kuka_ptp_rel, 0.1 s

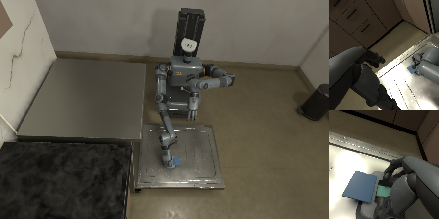R joints 62 13 -38 29 44 -42 38, 804 -125 187, 2 34 -94, 98 -17 -4, 21, tips 18 20 108, 26 71 108, 6 43 71, -13 40 64. L joints 107 44 -70 75 -101 85 -125, 605 -23 576, 0 0 -100, -100 0 0, 96, tips 17 13 122, 29 -106 123, 6 -107 125, -18 -107 121. Torso joints 8. Camera 1538 -320 1720, -64 8 -76, 2 100 9

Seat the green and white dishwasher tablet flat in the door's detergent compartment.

R: PTP_REL {A1 -1.25, A2 1.68, A3 0.89, A4 4.80, A5 -1.63, A6 -2.73, A7 1.62}
R: GRIP(22.7)
L: PTP_REL {A1 0.01, A2 0.05, A3 0.02, A4 0.08, A5 0.00, A6 0.01, A7 0.03}
